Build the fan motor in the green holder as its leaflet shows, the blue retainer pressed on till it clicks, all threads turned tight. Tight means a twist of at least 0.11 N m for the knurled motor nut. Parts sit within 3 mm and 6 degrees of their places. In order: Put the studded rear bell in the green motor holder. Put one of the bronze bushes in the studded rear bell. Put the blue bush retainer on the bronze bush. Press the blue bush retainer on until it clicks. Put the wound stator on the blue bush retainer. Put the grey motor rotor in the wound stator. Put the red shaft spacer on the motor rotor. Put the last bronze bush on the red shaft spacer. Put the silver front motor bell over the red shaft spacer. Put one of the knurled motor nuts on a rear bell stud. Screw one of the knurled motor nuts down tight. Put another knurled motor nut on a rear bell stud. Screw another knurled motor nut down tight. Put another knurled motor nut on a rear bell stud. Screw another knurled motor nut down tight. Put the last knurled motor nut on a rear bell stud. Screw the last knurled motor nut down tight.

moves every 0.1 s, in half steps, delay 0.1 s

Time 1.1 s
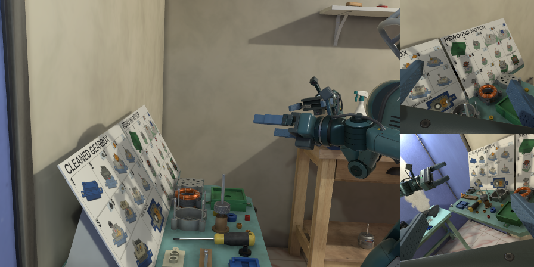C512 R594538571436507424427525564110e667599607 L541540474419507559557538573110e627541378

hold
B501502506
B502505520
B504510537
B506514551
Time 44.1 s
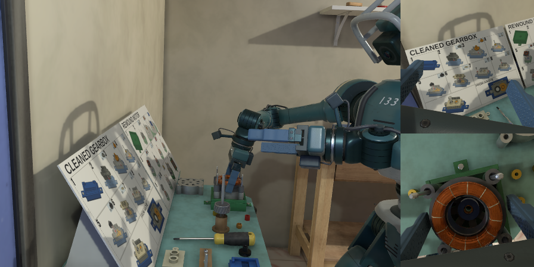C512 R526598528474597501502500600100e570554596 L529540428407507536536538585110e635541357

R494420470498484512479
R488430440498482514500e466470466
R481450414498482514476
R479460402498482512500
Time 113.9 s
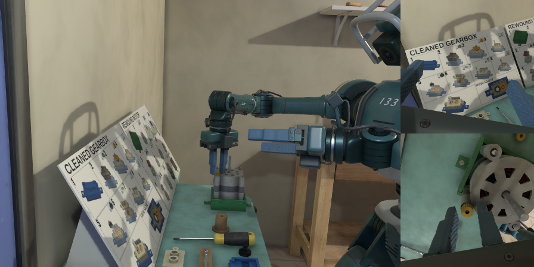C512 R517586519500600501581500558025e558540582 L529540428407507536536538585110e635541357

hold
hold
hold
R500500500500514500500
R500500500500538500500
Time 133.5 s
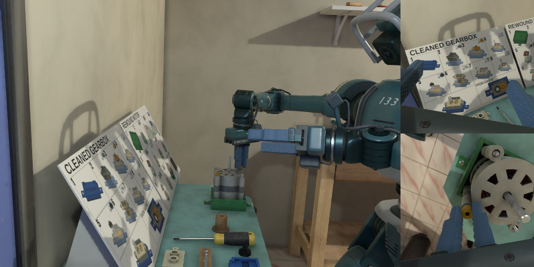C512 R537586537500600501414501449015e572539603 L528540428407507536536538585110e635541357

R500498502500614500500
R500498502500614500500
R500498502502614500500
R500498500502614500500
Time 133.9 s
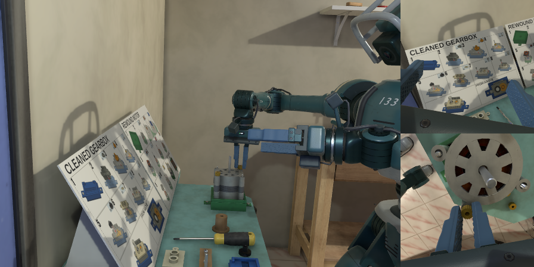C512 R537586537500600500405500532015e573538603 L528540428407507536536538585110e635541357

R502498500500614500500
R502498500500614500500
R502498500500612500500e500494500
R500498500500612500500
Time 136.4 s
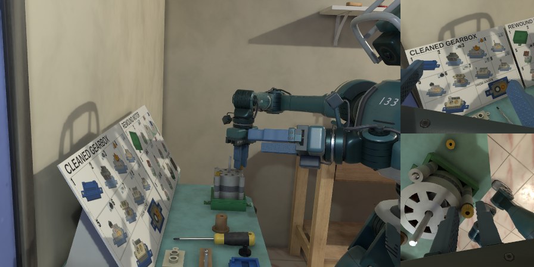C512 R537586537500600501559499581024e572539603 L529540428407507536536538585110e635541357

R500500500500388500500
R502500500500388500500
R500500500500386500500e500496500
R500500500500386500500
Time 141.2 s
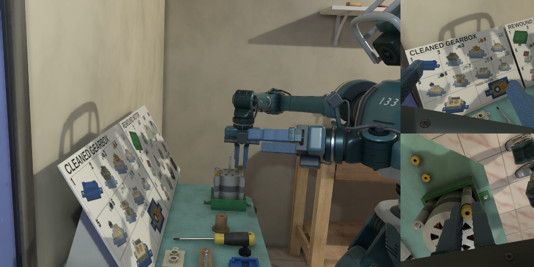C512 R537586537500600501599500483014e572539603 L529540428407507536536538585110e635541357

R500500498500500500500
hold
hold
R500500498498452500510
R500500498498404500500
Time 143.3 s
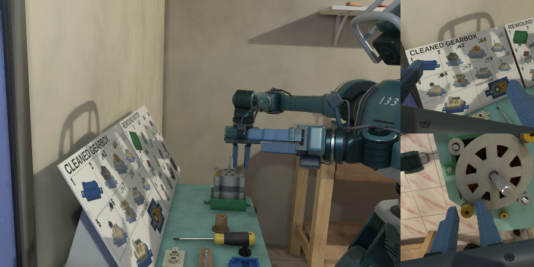C512 R537586537500600501401500484024e573539603 L529540428407507536536538585110e635541357

R500500500500386500500
R500502500500386498500
R500502500500388498500e500492502
R500500500500388500500
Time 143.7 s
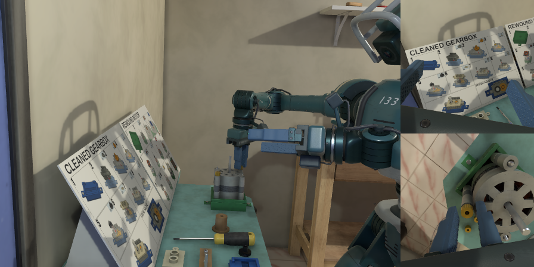C512 R537587537500600501448501415024e572539603 L529540428407507536536538585110e635540357

R500498500500386500500
R500500500500386500500
R500500500498386500500
R500500500500402500484
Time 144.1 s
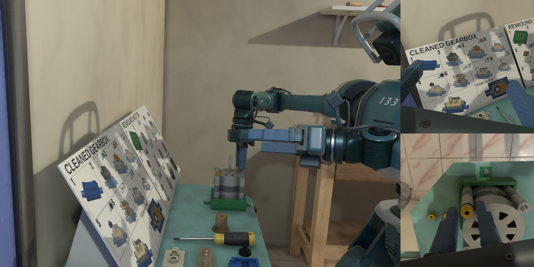C512 R537587537500600501530501405024e572538603 L529540428407507536536538585110e635541357

R500500500500482500500
R500500500500566500500
R500500500500606500500
R500500500500614500500e500496500
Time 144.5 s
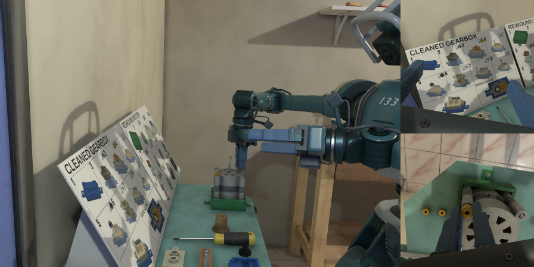C512 R537587537500600501525501403015e573538603 L529540428407507536536538585110e635541357

R500500500500614500500
R500500500500614500500
R500500500500614500500
R500500500500614500500
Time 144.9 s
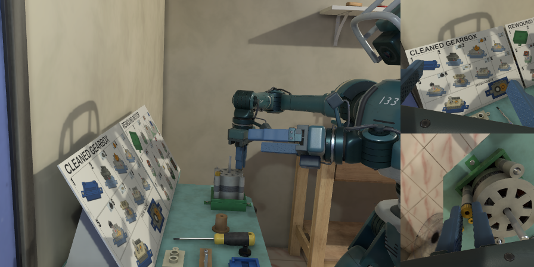C512 R537587537500600500443500418015e573538603 L529540428407507536536538585110e635541357

R500500500502614500500e496496496
R500500500502614500500
R500500500500614500500
R500500500500614500500
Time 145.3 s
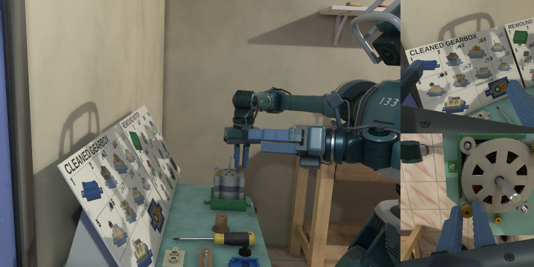C512 R537587537500600501401500490015e572538603 L529540428407507536536538585110e635541357

R500500500500612500500
R500500500500612500500
R500500500500614500500e500496500
R500500500500614500500
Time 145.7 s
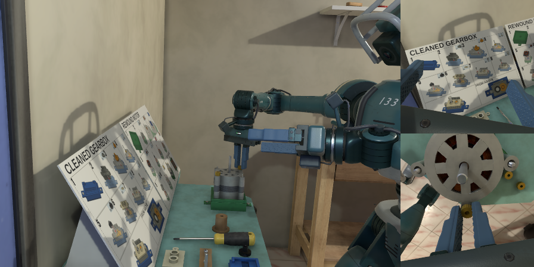C512 R537587537500600501427500568015e573539603 L529540428407507536536538585110e635541357

R500500500500614500500
R498500500500614500500
R498500500502614500500
R498500500502614500500
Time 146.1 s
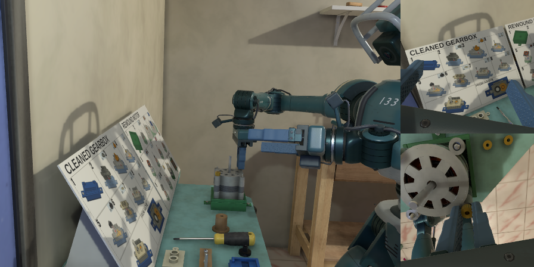C512 R537587537500600500504499600015e573539603 L529540428407507536536538585110e635541357

R500500500500614500500
R500500500500614500500e500494500
R500500500502614500500
R500500500502614500500
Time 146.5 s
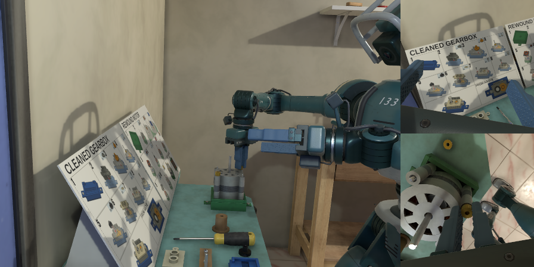C512 R537587537500600500578500562014e573539603 L529540428407507536536538585110e635541357

R500500500502614500500
R500500500500606500500
R500498500500564500500
R500498500500522500500
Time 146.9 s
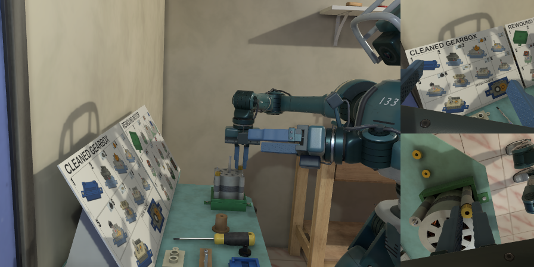C512 R537587537500600501599500488014e573540603 L529540428407507536536538585110e635541357

R500498500500504500500
hold
R500498500500492500510
R500498500500452500509
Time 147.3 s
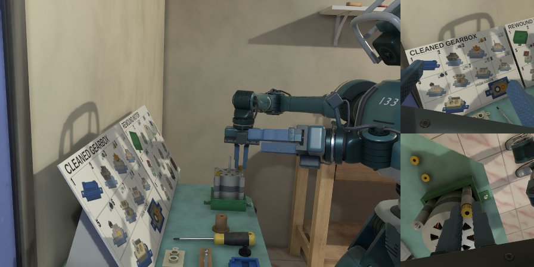C512 R537587537500600501599500485015e573540603 L529540428407507536536538585110e635541357

R500500500500410500500
R500502500500390500500
R500500500500388500500e498492498
R500500500500386500500
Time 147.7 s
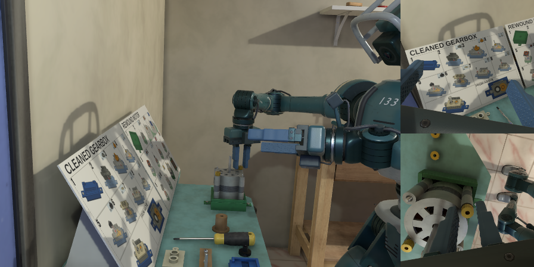C512 R537587537500600501587500549024e572540603 L529540428407507536536538585110e635541357

R500500500500386500500
R500500500500386500500
R500500500500388500500
R500500500500388498500
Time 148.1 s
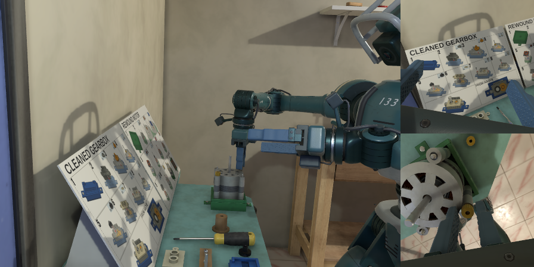C512 R537586537500600501520499598023e572539603 L529540428407507536536538585110e635541357

R500500500500386498500e502494504
R500500500498386500500
R500500500498386500500
R500500500500388500500
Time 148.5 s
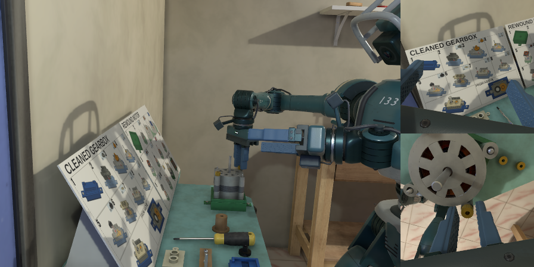C512 R537587537500600501447499585023e572538603 L529540428407507536536538585110e635541357

R500500500500388500500
R500500500500386500500
R500500500498386500500e500494500
R500500500498386500500
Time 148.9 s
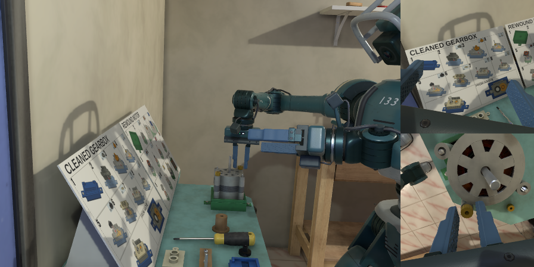C512 R537587537500600501400500505023e572539603 L529540428407507536536538585110e635541357

R500498500500386500500
R500498500500386500500
R500500500500386500500
R500500500500388500500
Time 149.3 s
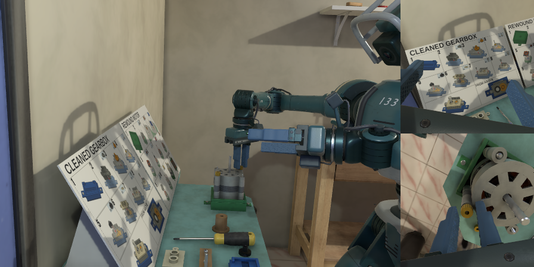C512 R537586537500600501424501435023e572538603 L529540428407507536536538585110e635541357

R500500500500388500500e500494500
R500500500500386500500
R500500500500386500500
R500500500500386500500
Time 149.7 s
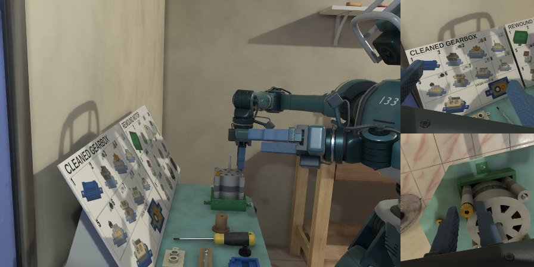C512 R537586537500600501510501400023e573538603 L529540428407507536536538585110e635541357

R500500500500404500485
R500500500500484500500
R500500500500568500500e498494498
R500500500500608500500
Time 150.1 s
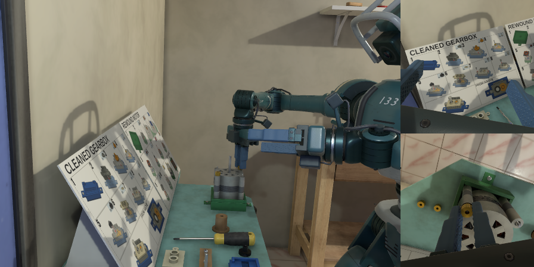C512 R537586537500600501551501414015e573538603 L529540428407507536536538585110e635541357

R500500500500616500500
R500500500500616500500
R500500500500616500500
R500498500500616500500
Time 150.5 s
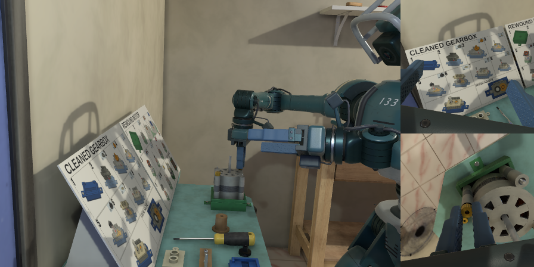C512 R537586537500600501460501408014e573538603 L529540428407507536536538585110e635541357

R500498500500616500500
R500498500500616500500e500496500
R500500500500616500500
R500498500500614500500
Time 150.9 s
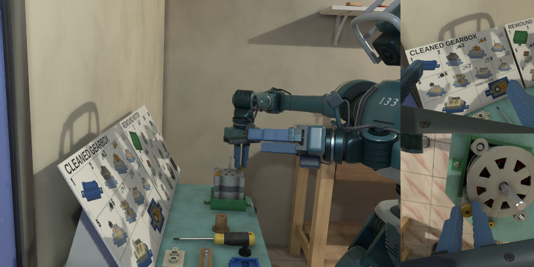C512 R537586537500600501404500472014e573538603 L529540428407507536536538585110e635541357

R500498500500614500500
R500498500502616500500
R500498500502612500500
R500498500500590500500e500494500
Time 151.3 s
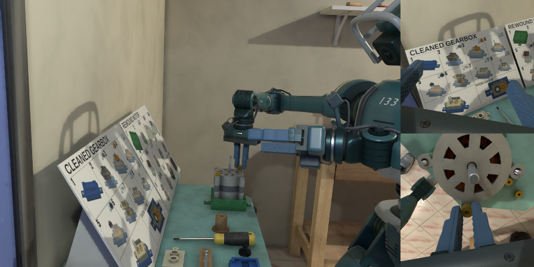C512 R537586537500600501416500555014e573539603 L529540428407507536536538585110e635541357

R500498500500568500500
R500498500500558500500
R500498500500556500500
R500498500500556500500
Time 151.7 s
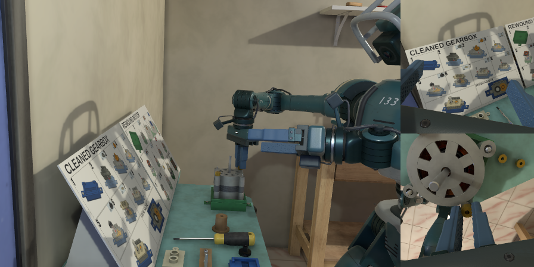C512 R537586537500600501455500590014e573538603 L529540428407507536536538585110e635541357

R500498500502556500500
R500498500502554500500
R498498500500554500500
R498498500500556500500
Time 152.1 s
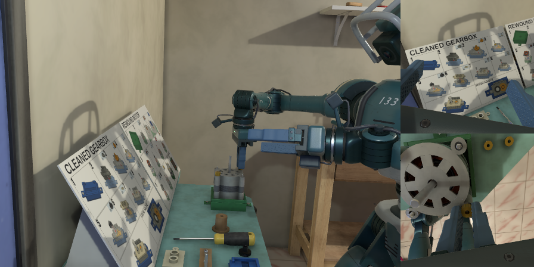C512 R537586537501600501496499600014e572539603 L529540428407507536536538585110e635541357

R500498500500556502500
R500498500500556502500
R500498500500556500500
R500498500500556500500
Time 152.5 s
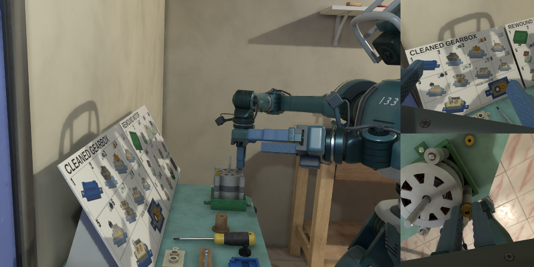C512 R537586537500600500537500593014e573539603 L529540428407507536536538585110e635541357

R500498500502552500500e500492502
R500498500502540500500
R500498500500528500500
R500500500500490500500
